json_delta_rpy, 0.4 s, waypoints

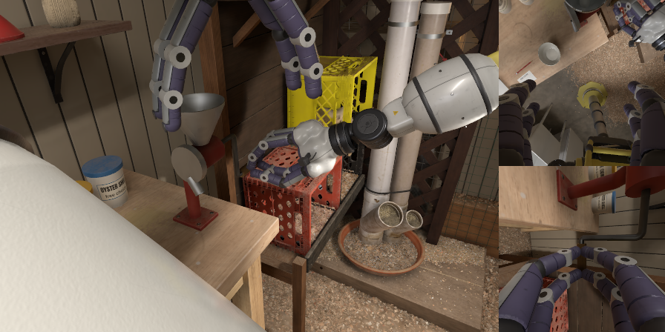R 966 142 972, 59 69 -42, 33 27 91, 0, tips 29 -13 234, 29 9 234, -29 10 234, -29 -12 235. L 610 289 1304, 0 0 -100, 13 -99 0, 202, tips 29 117 235, 29 -117 235, -29 -117 235, -29 117 235. Camera 100 439 1469, 84 -26 -48, -33 -94 -6

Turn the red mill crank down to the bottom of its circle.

{"right": {"position": {"x": -24.6, "y": -20.8, "z": 3.9}, "rotation": {"roll": 0.1, "pitch": 0.1, "yaw": 0.2}, "grip": 0.14, "thumb": {"thumb_x": 0.0, "thumb_y": -23.0, "thumb_z": 7.0}, "index": {"index_x": 0.0, "index_y": 24.0, "index_z": 7.0}, "middle": {"middle_x": 0.0, "middle_y": 23.2, "middle_z": 7.1}, "ring": {"ring_x": 0.0, "ring_y": -21.7, "ring_z": 5.9}}, "left": {"position": {"x": 0.1, "y": 0.0, "z": -0.1}}}
